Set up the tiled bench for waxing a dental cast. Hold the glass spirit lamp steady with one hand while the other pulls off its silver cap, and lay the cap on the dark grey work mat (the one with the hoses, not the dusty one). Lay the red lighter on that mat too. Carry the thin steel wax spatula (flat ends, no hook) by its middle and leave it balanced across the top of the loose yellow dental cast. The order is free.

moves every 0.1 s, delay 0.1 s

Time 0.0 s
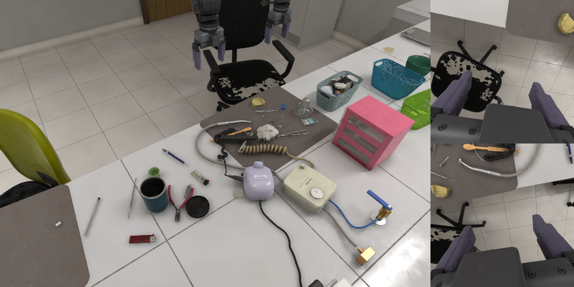C546 R493631480500600500417500444094e470584568 L569644554500600500417500444094e567585644

hold
B500498502
B499492507
B498483514
B498474521
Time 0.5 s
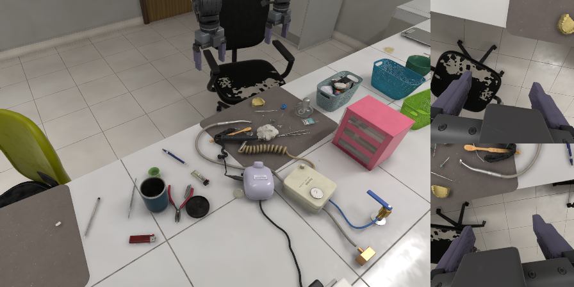C546 R493631478500600500418500442094e468584565 L568644554500600500418500442094e563585644

B497467527
B497460533
B496453539
B496447544
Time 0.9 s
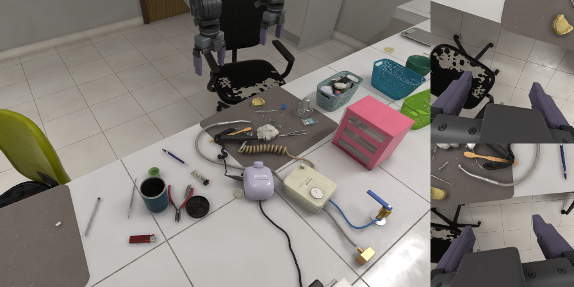C546 R494631469500600500425500434094e460584553 L560644551500600500425500434094e546585640

B496443548
B496439552
B496435555
B496433556
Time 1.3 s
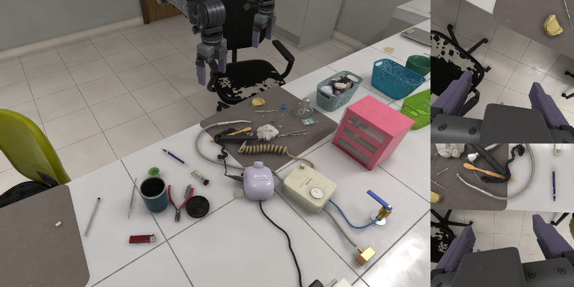C546 R496631454500600500436500423094e450584531 L549644546500600500436500423094e521585632

B496432557
B496431558
B496432557
B496434555
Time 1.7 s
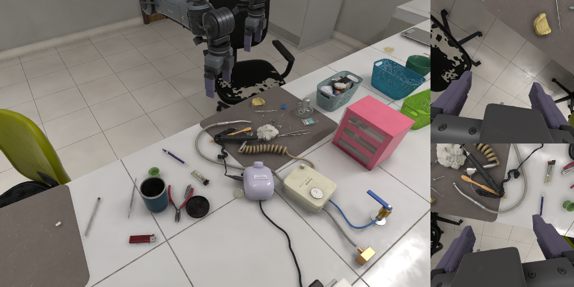C546 R502631437500600500451500413094e443584506 L538644537500600500451500413094e495585617

B496437552
B496441550
B497446546
B497451541
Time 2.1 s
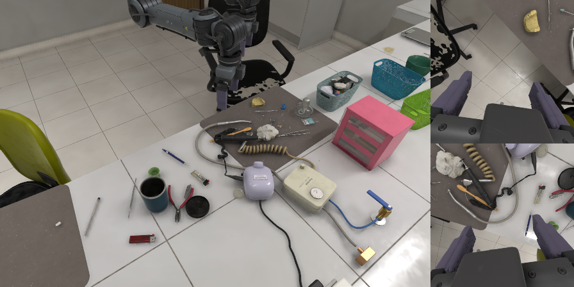C546 R510631424500600500465500406094e441584482 L530644528500600500465500406094e475585601

B497458535
B499468530
B502485524
B502498517
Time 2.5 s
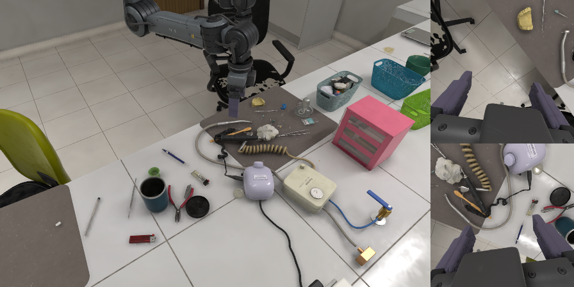C546 R516631418500600500473500404094e442584471 L526644523500600500473500404094e467585592

B501502510
hold
hold
hold
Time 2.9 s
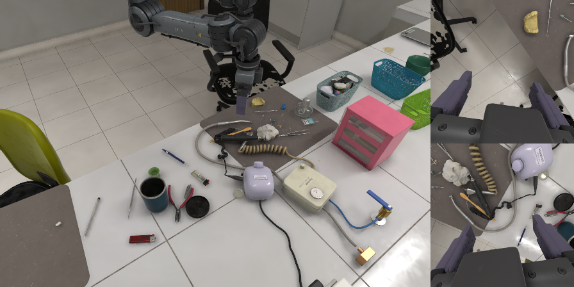C546 R520631421500600500476500403094e445584471 L528644527500600500476500403094e465585592

hold
R492501492500499500460 L505498502
R483501483500498500460 L511497504
R474502474500497500460 L516495506500499500500
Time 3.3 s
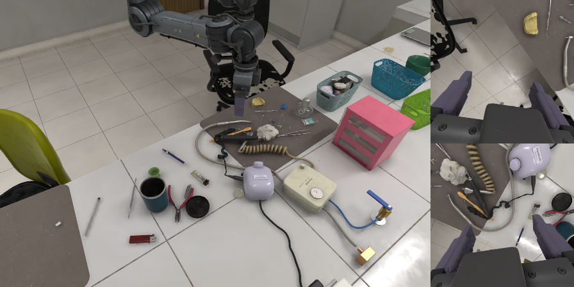C546 R516631418500600500477500403094e443584471 L530643527500600500476500403094e467585592

R469503468500496500500 L520493508500498500500
R465503464500496500460 L525492508500498500500
R464503463500496500500 L528491508500498500500
R464504462500496500500 L530489507500498500500
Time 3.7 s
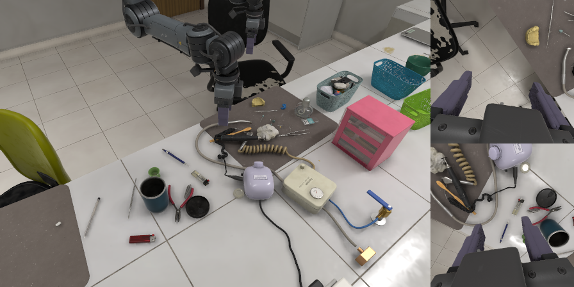C546 R501632403500600500483500401050e440584470 L541639531500600500479500402094e472584589

R464504461500496500500 L531488506501497500500
R464504461500496501500 L530488504501497499500
R465504462500496501500 L527489503500498499500
R464504461500496500500 L523491503500498500500
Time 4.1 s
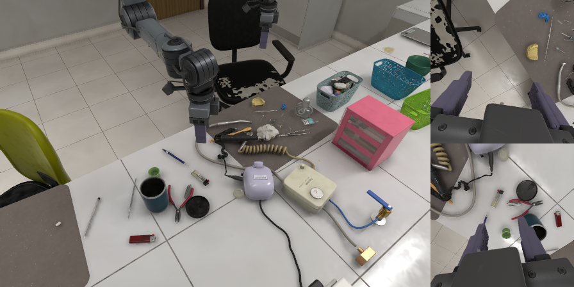C546 R484635386500600501490501401050e439583463 L554634532500600500482500402094e480581585

R465503461500496500500 L519493501500498500500
R465503461499496500500 L514495500
R464504461499496500500 L509496500500499500500
R464505461500496500500
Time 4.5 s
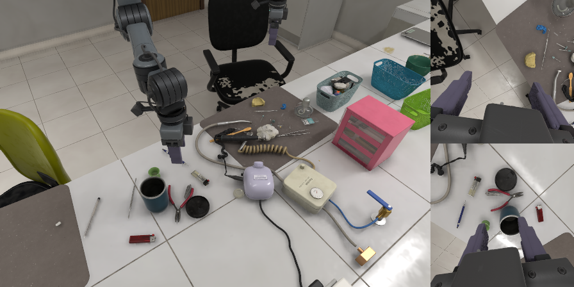C546 R468636369500600501496501400050e437580453 L561632533500600500485500401094e485579583

R466504461500496500500 L501499500
R465504460499497500500
R465504461499497501500
R467504464499496501500
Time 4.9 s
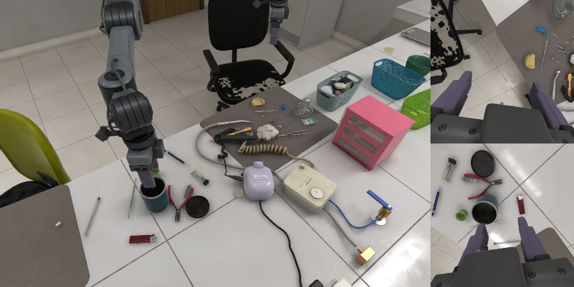C546 R452638351500600501502501400050e432574438 L561631533500600500485500401094e486579583

R471503467499496500500
R478503475
R486501484500499500500
R494501493
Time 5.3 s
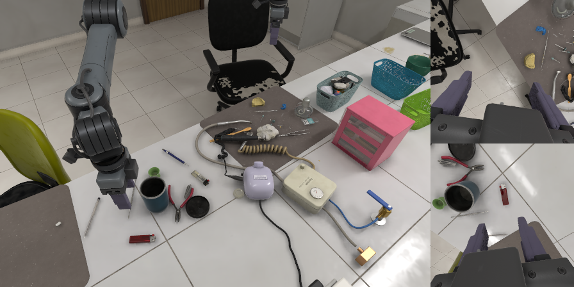C546 R441640340500600501506501400050e428565427 L561631532500600500485500401094e485579583

R498500498
hold
hold
R500501500
R500503500e500504501 L500503500e500503500
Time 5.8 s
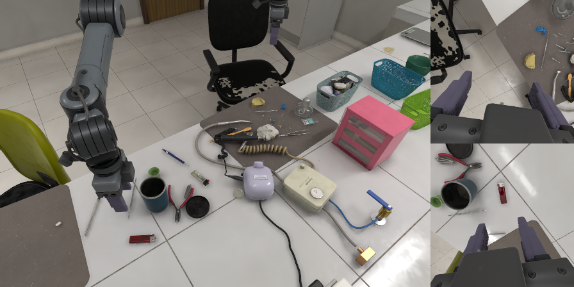C546 R441640340500600500506500400050e428565426 L561631533500600500485500401094e486579583

R500508500e500509501 L500509500e500508500
R500514500e500515501 L500514500e500514500
R500519500e500519500 L500518500e500519500
R500523500e500521500 L500523500e500521500
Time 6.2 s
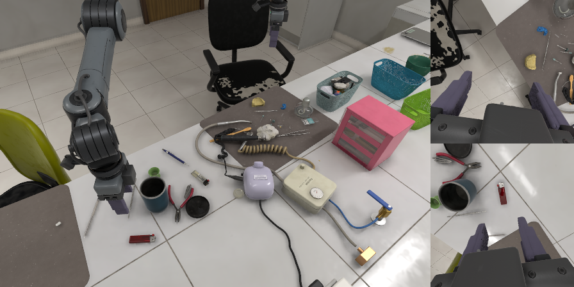C546 R441645340500600500506500400050e428571426 L561636533500600500485500401094e486585583

R500526500e500520499 L500526500e500521500
R500524500e499520499 L500525500e500520500
R500521499e499520500 L500521500e500520500
R500520500e500521500 L500519500e500520500
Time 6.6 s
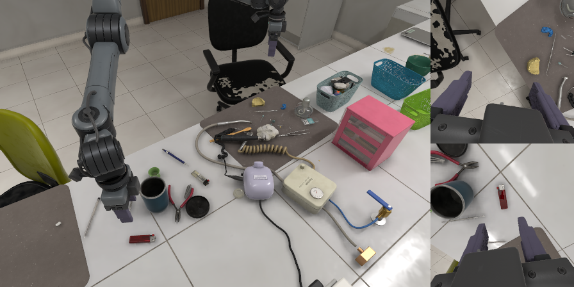C546 R441655340500600500506500400050e428580426 L561648533500600500485500401094e485594583

R501520500e500521501 L501520500e500520500
R500521500e500521500 L501521500e500520500
R500519500e500521501 L500519500e500521500
R500520500e499521500 L499520500e499521500
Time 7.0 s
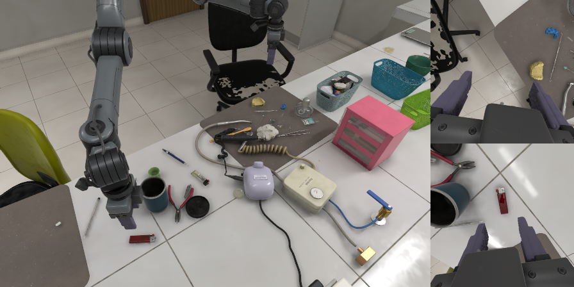C546 R441664340500600500506500400050e428587426 L561656533500600500485500401094e486601583

R500521500e499521500 L500521500e499521500
R500520500e500521501 L500520500e500521500
R500520500e500521501 L500520500e500520500
R500520500e500521501 L500520500e500520500
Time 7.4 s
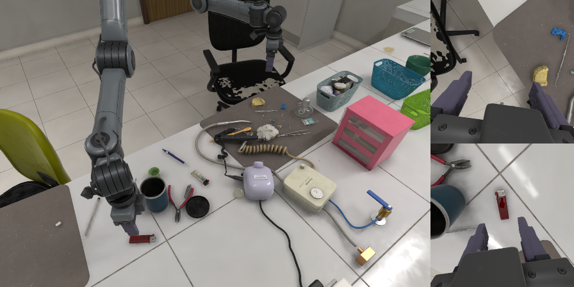C546 R441673340500600500506500400050e428596426 L561665533500600500485500401094e485610583

R500520500e500521500 L500521500e500520500
R500520500e500520500 L500520500e500520500
R500518499e500521501 L500517500e500520500
R500512499e500521502 L500512500e500519501
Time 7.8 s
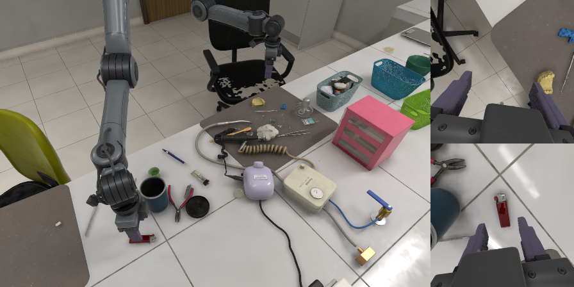C546 R441682340500600500506500400050e428605426 L561674533500600500485500401094e486619583

R500506500e499513502 L500507500e500511501
hold
hold
hold
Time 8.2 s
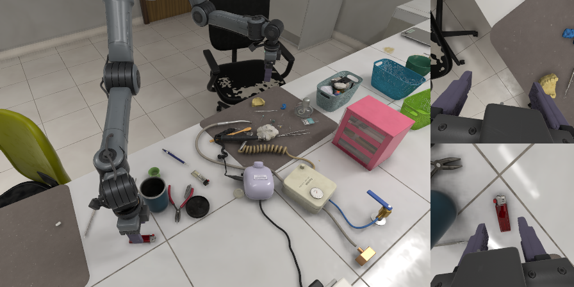C546 R441685340500600500506500400050e428611426 L561677533500600500485500401094e486625583

L500500500
hold
R500506500
R500516500500501500500
R500522500
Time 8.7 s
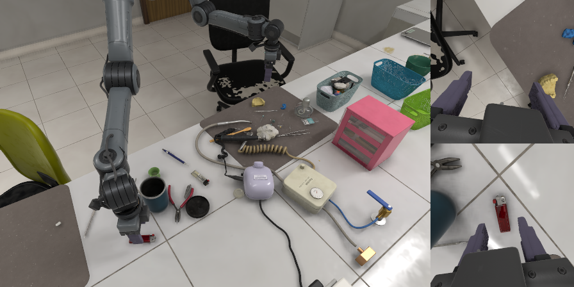C546 R441687340500600500506500400050e428610425 L561677532500600500485500401094e486624583

R500521500
R500518500
R500515500499501500500
R501510500
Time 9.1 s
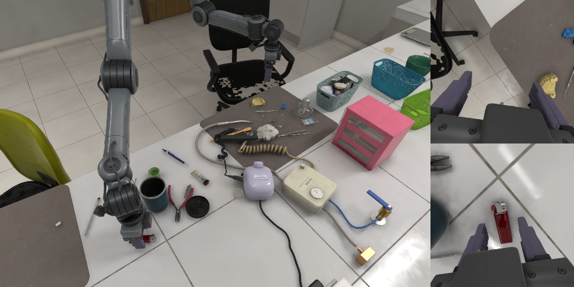C546 R441696340500600500505500400050e428607422 L561677532500600500485500401094e486624583

R500504500500500500500
hold
hold
R500501501500500500460
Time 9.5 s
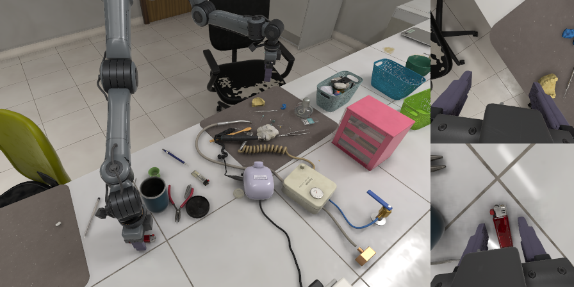C546 R441698340500600500505500400050e429606421 L561677532500600500485500401094e486624583

R500501501500500500460
R500500500500500500460
R500500499500500500460
R500500500500500500469
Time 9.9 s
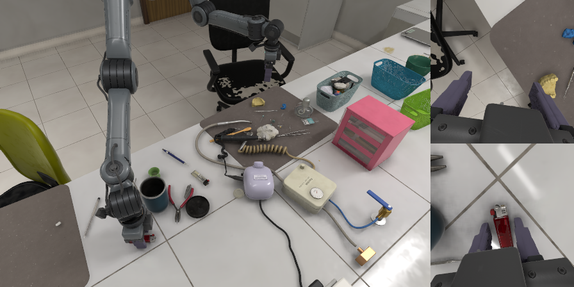C546 R441698340500600500505500400024e429606421 L561677533500600500485500401094e486624583

hold
R500496500
R500489500
R500482499
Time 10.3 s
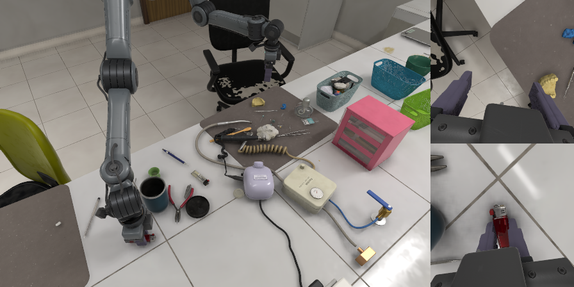C546 R441697340500600500505500400022e428606421 L561677533500600500485500401094e486624583

R500477500
R500478500
R500483500
R500490500
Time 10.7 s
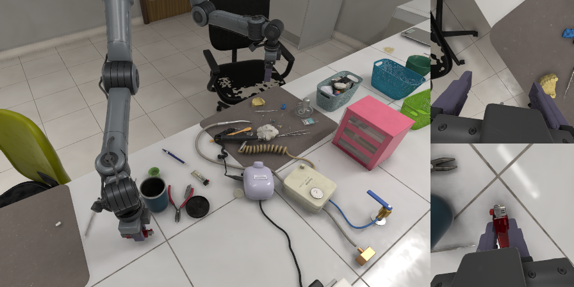C546 R441687340500600500504500400022e428611426 L561677533500600500485500401094e486624583

R500496500
hold
hold
B501503496
B505509486
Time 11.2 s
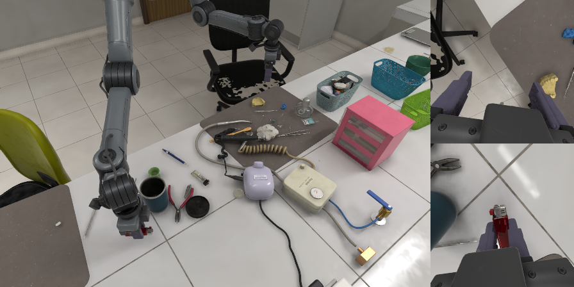C546 R441686340500600500505500400022e428611426 L561677533500600500485500401094e486624583

B510517471
B515525456
B519532444
B522536436
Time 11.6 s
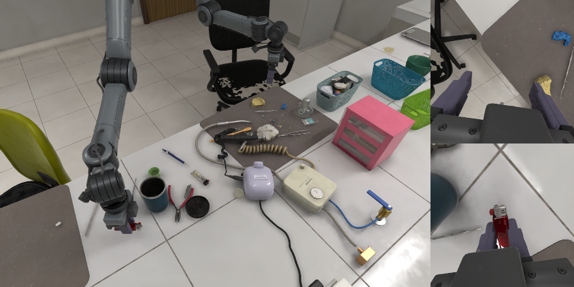C546 R429685345500600500496500400022e423611433 L565677527500600500477500403094e494624584

L501500501 B524538432
B524539431
B523538434
B521534440
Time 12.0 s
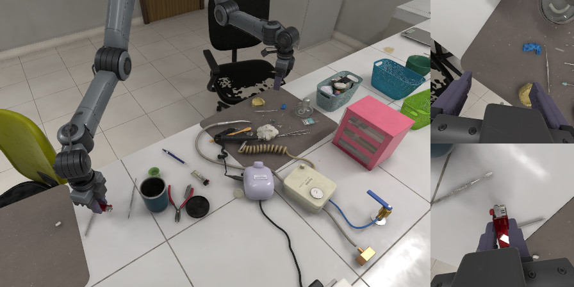C546 R400685366500600500473500404022e414611455 L574677512500600500455500411094e521624582

B517528450
B512521462
B508513477
hold
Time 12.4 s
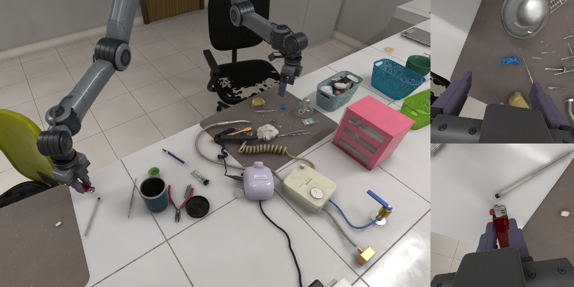C546 R385686382500600500460500408022e411611465 L578677501500600500443501418094e533624579

hold
hold
hold
hold
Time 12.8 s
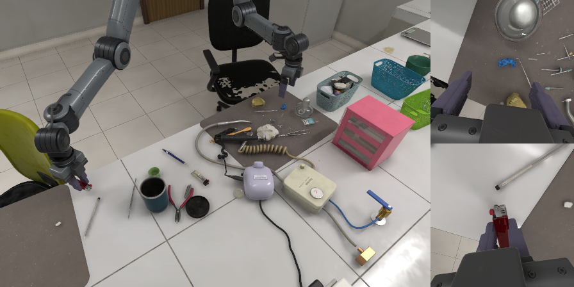C546 R384685382500600500459500409022e411611465 L578677501500600500442500418094e533624579

hold
hold
hold
hold
Re493496498
